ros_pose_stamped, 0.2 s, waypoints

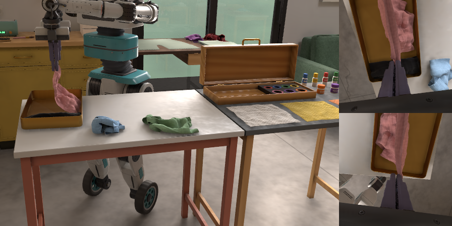R 412 -30 219, 0 0 -100, 65 -76 0, 2. L 569 102 219, -1 0 -100, -64 76 0, 2. Base. Camera 1747 1252 618, -83 -43 -35, -47 88 3
right_pose: {position: {x: 0.4120, y: -0.0303, z: 0.2194}, orientation: {x: -0.939, y: -0.344, z: -0.001, w: 0.001}}
right_gripper: {position: 0.0019}
left_pose: {position: {x: 0.5689, y: 0.1017, z: 0.2190}, orientation: {x: 0.343, y: -0.939, z: -0.001, w: 0.004}}
left_gripper: {position: 0.0020}
base: {forward: 0.0000, left: 0.0000, turn_left: 0.000}

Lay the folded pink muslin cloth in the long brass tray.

right_pose: {position: {x: 0.4258, y: -0.0456, z: 0.1944}, orientation: {x: -0.938, y: -0.346, z: 0.000, w: -0.003}}
right_gripper: {position: 0.0000}
left_pose: {position: {x: 0.5804, y: 0.0908, z: 0.1990}, orientation: {x: 0.345, y: -0.939, z: 0.003, w: -0.002}}
left_gripper: {position: 0.0039}
